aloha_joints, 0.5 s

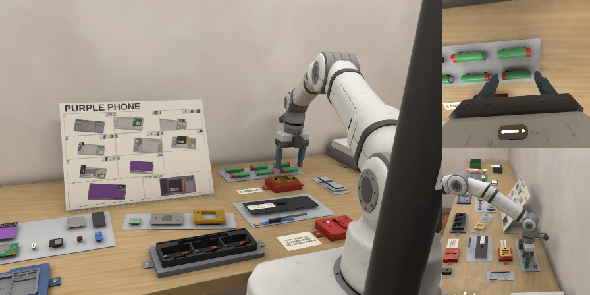R joints 18 66 52 0 62 -20, 750 -227 834, 0 1 -100, 2 -100 -1, 78. Torso joints 502. Camera -317 445 1299, 89 -34 -32, -34 -94 5
[0.320, 1.156, 0.905, 0.007, 1.079, -0.340, 0.71, 0.502]

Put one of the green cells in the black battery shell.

[0.320, 1.164, 0.903, 0.006, 1.073, -0.340, 0.53, 0.502]
